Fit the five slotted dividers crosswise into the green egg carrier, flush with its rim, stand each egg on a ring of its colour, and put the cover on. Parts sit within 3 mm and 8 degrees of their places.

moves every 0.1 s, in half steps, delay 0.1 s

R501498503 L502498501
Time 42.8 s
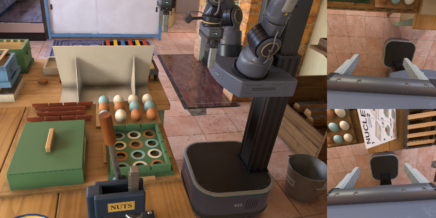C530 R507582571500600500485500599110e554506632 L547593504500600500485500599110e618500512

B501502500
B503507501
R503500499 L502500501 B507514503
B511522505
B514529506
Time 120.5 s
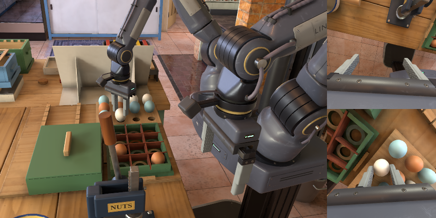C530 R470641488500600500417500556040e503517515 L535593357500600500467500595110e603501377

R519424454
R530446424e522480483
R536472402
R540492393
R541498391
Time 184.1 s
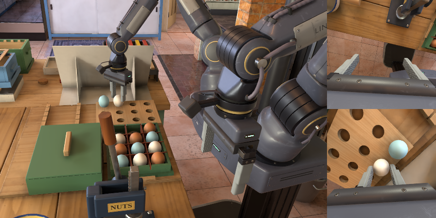C530 R465643517500600500417500556040e508523537 L535592357500600500467500595110e603501377

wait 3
R500476500
R502450496
R512428477
R522424453
R532446424
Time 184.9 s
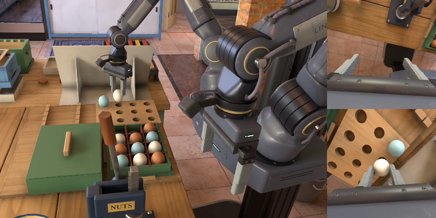C530 R465635515500600500417500556040e514518535 L535592357500600500467500595110e603501377

R540474404
R545492393
R545498393
R544500395
R545500393
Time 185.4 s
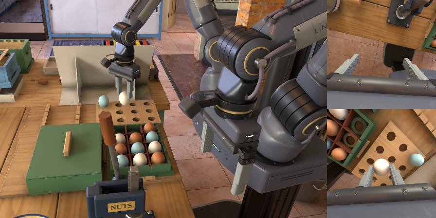C530 R475627491500600500417500556040e515512526 L535593357500600500467500595110e603501377

R542508398e462510456
R541520407
R529530436
R516534468
R506524492
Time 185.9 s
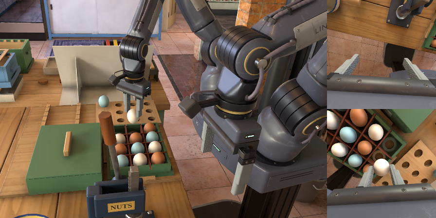C530 R485632466500600500417500556040e504515513 L535593357500600500467500595110e603500377

hold
hold
hold
hold
R502512501
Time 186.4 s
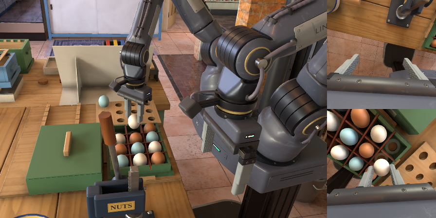C530 R485635465500600500417500556040e503516512 L535593357500600500467500595110e603500377

R502526501
R502534501
R500534500
R502530501
R502520501500500500518
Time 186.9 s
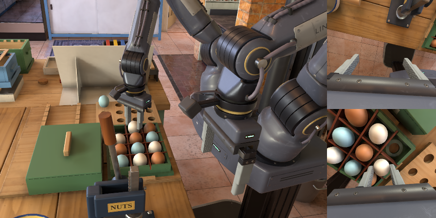C530 R485642465500600500417500556040e499519509 L535593357500600500467500595110e603500377

hold
hold
hold
hold
hold
R502478501
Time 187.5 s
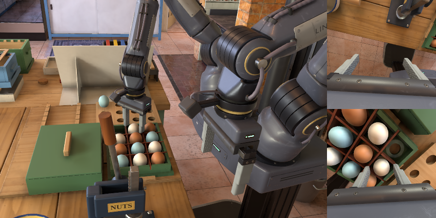C530 R485644465500600500417500556058e497521508 L535593357500600500467500595110e603500377

R497456507
R477446534
R457454562
R443472580
R437486589
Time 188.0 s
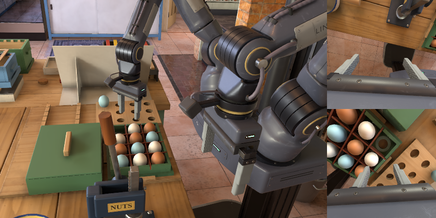C530 R479634474500600500417500556058e504516516 L535593357500600500467500595110e603500377

R435494594
R436498592e504516547
R435500594
R436502592
R436504590
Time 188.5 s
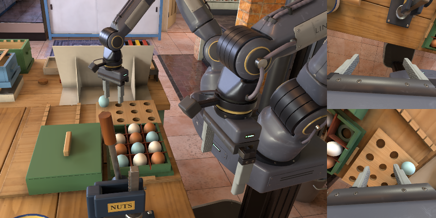C530 R460633500501600500417501556058e507520531 L535592357500600500467500595110e603500377

R442508582
R458514560
R476520538
R491514516
R498504504
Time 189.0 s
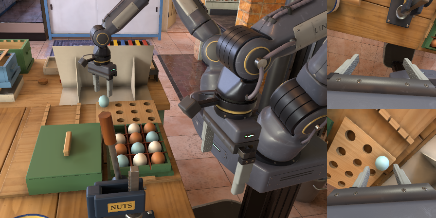C530 R450637514501600500417501556058e504525535 L535592357500600500467500595110e603500377

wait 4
R503498499
hold
hold
hold
R503512499
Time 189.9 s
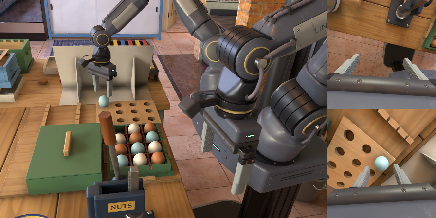C530 R450637514500600500417500556058e504526535 L535592357500600500467500595110e603500377

R503526499
R503532499
R500526500
R502516501
hold
